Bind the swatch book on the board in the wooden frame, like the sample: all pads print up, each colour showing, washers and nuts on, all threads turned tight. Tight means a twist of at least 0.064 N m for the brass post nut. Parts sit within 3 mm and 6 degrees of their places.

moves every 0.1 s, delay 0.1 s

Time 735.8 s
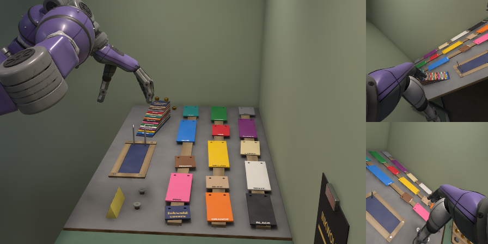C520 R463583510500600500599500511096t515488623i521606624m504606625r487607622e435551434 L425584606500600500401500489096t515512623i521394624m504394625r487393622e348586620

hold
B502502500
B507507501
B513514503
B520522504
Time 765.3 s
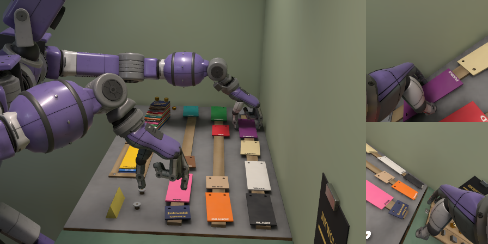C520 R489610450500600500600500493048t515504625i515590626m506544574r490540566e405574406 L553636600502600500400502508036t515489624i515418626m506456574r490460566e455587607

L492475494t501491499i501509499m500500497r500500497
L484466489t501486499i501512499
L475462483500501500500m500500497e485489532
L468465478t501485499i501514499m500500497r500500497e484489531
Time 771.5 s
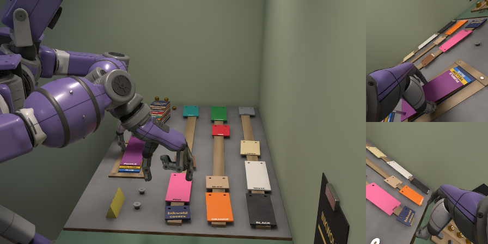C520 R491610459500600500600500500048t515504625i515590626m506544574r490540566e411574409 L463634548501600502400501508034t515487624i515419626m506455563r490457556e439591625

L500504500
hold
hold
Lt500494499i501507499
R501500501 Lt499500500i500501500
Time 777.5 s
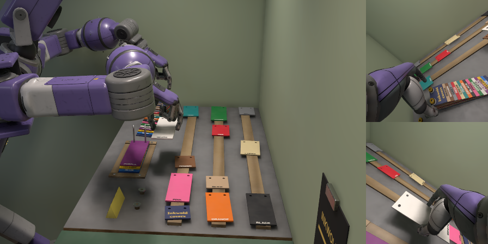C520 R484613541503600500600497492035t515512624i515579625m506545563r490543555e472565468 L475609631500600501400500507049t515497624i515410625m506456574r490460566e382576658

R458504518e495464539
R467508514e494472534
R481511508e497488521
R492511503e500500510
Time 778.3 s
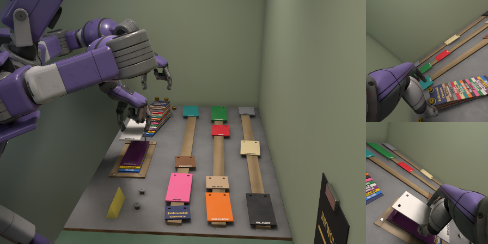C520 R464618549502600500600498493036t515512624i515579625m506545562r490543555e471551487 L475610631500600501400500507049t515497624i515410625m506456574r490460566e382576658

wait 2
R500503499
R500506499
R500507499
R500507500
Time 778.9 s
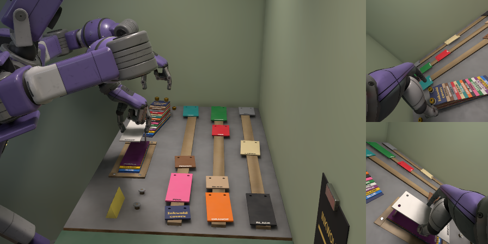C520 R464619549502600500600498493036t515512624i515579625m506545562r490543555e472552487 L475610631500600501400500507049t515497624i515410625m506456574r490460566e382576658

R500507500
R500508500
hold
hold
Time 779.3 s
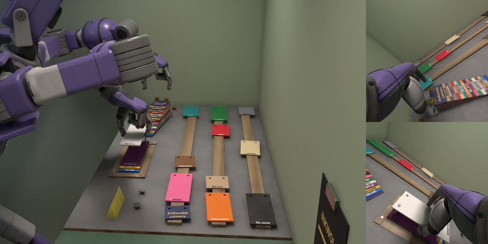C520 R464622549502600500600498493036t515512624i515579625m506545562r490543555e472554487 L475610631500600501400500507049t515497624i515410625m506456574r490460566e382576658

R500500500
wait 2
R500504500
R500509500
R500517500t500514498
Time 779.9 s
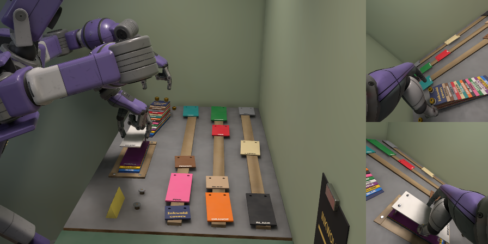C520 R464623549502600500600498493036t515512624i515579625m506545562r490543555e472554487 L475610631500600501400500507049t515497624i515410625m506456574r490460566e382576658

R500522500
R500520500
R500517500
R500511500
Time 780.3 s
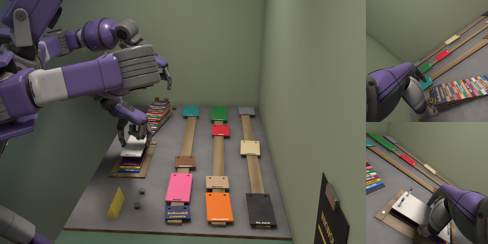C520 R464631549502600500600498493036t515512624i515579625m506545562r490543555e473559489 L475610631500600501400500507049t515497624i515410625m506456574r490460566e382576658

R500508500
hold
hold
hold
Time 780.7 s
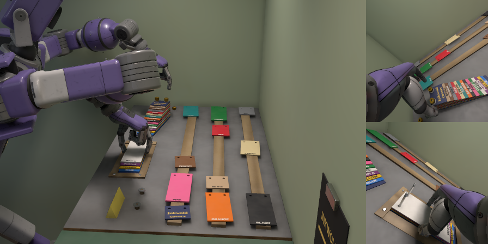C520 R464635549502600500600498493035t515512624i515579625m506545562r490543555e474562490 L475610631500600501400500507049t515497624i515410625m506456574r490460566e382576658

Rt500507500i501493500
Rt500499500i500499500
Ri500501500
R500498500t500499500i500502500
R500493500t500499500i500502500
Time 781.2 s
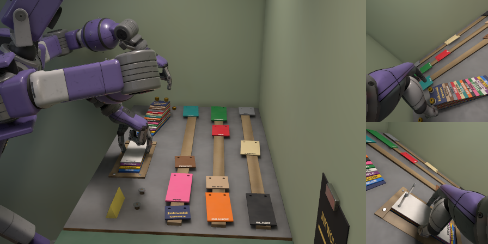C520 R464635549502600500600498493038t515510624i515580626m506545562r490543555e474562490 L475610631500600501400500507049t515497624i515410625m506456574r490460566e382576658

R500485500t500497500i500503500
R500471500t500493500i500508500m500499504r500498504
R501459498i500508500m500498507r500497506 L501500500
R508460487t500496500m500498508r500498508 L505500501
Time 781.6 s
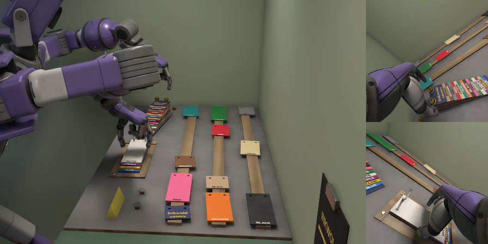C520 R464628549502600500600498493043t515507624i515585626m506545563r490543556e473558488 L475610631500600501400500507049t515497624i515410625m506456574r490460566e382576658

R517467475m500499507e491479458 L513501501
R526481463m500501505r500500504 L526503502
R530493456m500501503r500500503 L537505504
R531500451 L545506506
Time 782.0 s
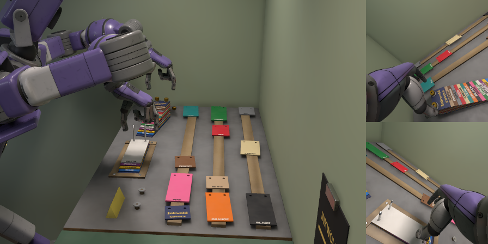C520 R470614540502600500600498493049t515503624i515590626m506543572r490541564e470550472 L480610631500600500400500507049t515497624i515410625m506456574r490460566e387577658

R529500451m500500501 L549506506
R526500448 L552507506
R521499447e466514443 L552509506
R516498445e460514446 L551514506501500498500
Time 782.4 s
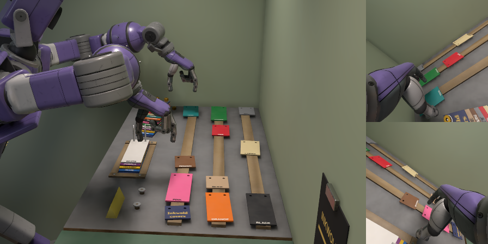C520 R483614519501600500600499493049t515503624i515590626m506544574r490540566e461555445 L501613634500600500400500507049t515497624i515410625m506456574r490460566e406580653

R513497445e456517450 L549518506
R509498443e452522455 L547523506
R506497444e450523461 L541526506
R503497443 L531528505
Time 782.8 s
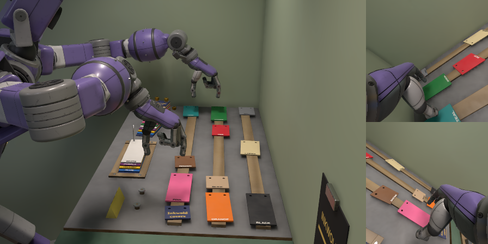C520 R488613495501600501600499493049t515503624i515590626m506544574r490540566e442563423 L522620636501600500400500507049t515497624i515410625m506456574r490460566e424583642

R501496443500500501500 L521528503
R500496443 L511522502
R500496444 L504514501
R500497451499500500500 L501506501
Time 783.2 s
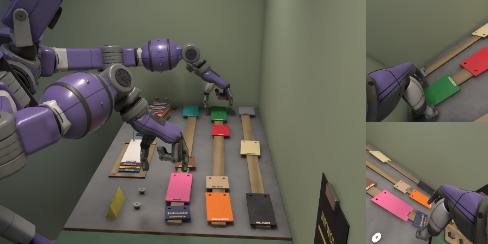C520 R489612471500600501600500493049t515503624i515590626m506544574r490540566e420574411 L531631638501600500400501507049t515497624i515410625m506456574r490460566e434586633

R500498460
R500499472
R500499483
R500499492
